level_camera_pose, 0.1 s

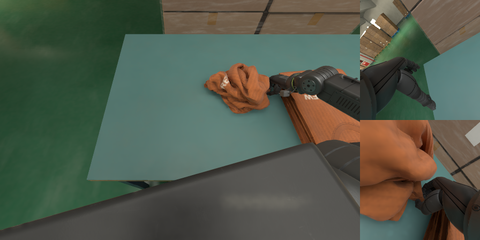R 372 529 409, 0 100 0, -25 0 97, 5, tips 14 38 99, 18 53 104, 4 57 103, -10 57 102, -23 59 92. L -122 175 456, 0 100 0, 26 0 -97, 81, tips 13 10 103, 18 -89 104, 3 -90 105, -11 -90 102, -24 -88 86. Base. Head -15 62. Camera 539, 0 88 47, 100 0 0
R593632352500600500475500597005t500500500i500500500m500500500r500500500l500500500 L469544364500600500526500403081t500500500i500500500m500500500r500500500l500500500 B500500500 E500500

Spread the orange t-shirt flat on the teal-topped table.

R593633352500600500475500597014t499491504i500501501m500500501r500495500l500495500
